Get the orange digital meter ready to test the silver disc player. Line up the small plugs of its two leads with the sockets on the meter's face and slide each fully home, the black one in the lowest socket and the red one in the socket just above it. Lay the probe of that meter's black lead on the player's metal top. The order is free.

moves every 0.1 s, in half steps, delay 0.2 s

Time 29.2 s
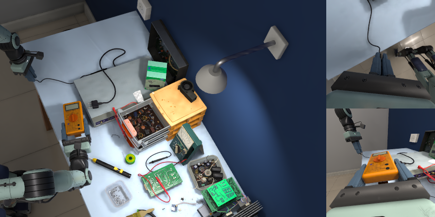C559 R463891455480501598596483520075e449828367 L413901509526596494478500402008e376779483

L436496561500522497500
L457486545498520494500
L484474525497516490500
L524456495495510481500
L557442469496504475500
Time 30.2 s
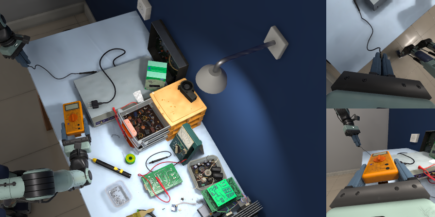C559 R463891456479501598596483521075e449828367 L410889517541590485459503409008e372778481

R485500524500482503500 L608468433491500469500
R489500521500486503500 L612476433493500468500
R489500516500488503500 L610480434492500466500
R494498509 L608480433491500469500
L600482437493500470500
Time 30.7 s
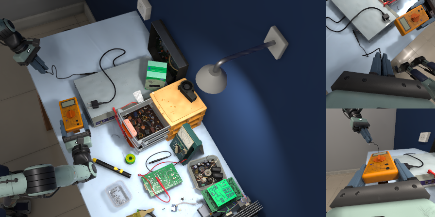C559 R461892460468501595594485532075e450830372 L432880504559578480460507409008e371776477

L581484448495500476500
L559488462495500481500
L534494479
hold
hold
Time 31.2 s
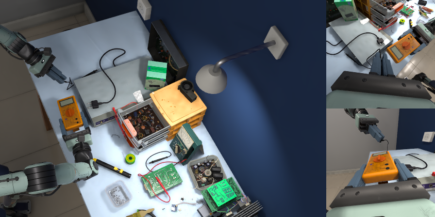C559 R460891461465501594593486535075e450831373 L451877492573564476462510408008e375778479

hold
hold
R496500511
R491500522
R483500543
R476500561
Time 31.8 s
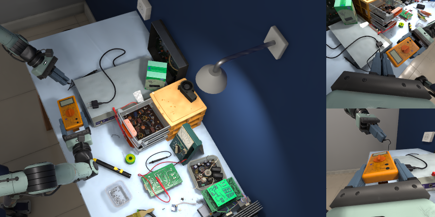C559 R460891461465501594593486535075e450831373 L453877491575562476462510408008e375778480

R469500579
R467500585
R465500589500498500500
R466500588
R465500589
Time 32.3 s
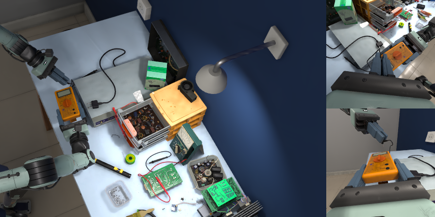C559 R455892473465501594593486535075e449833380 L453877491575562476462510408008e375778480

R466502588
R467500585e479518559
R468500580
R474500565
R481500547
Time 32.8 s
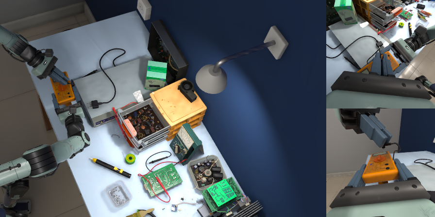C559 R448892492464501593592486536075e446837391 L453877491575562476462510408007e375778480

R489500526
hold
hold
hold
hold
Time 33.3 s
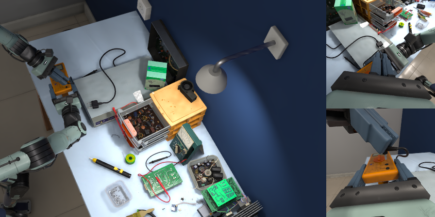C559 R445892501464501593592486536075e443839398 L453877491575562476462510408007e375778480

L500504500499502498500
L501508502
L501516502498502497500
L502524503496502495500
L503528500
L502528503
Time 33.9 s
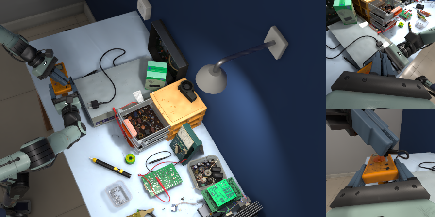C559 R445892501464501593592486536075e443839398 L453878491575561475461510408007e376779481

L503524500499500498500
L501522502
L501522502
L501522502
L500524503
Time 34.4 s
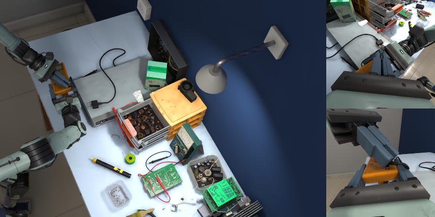C559 R445892501464501593592486536075e443839398 L453883491576559473461509409007e380782486

L501526504
L501528504
L499530506
L499530506
R500478503504498499500 L499528506
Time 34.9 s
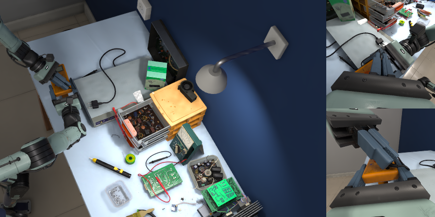C559 R445894501464502593593487536075e443840398 L454886491576558472460509409007e382784489

hold
hold
hold
L498514504
L498504504
L498492501
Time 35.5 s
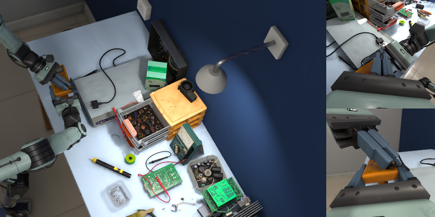C559 R445896501464502593593488536075e443841398 L454888492577557472460509409007e383785490

L498484501
L499480498
R502488499 L499480498
L498486497
hold
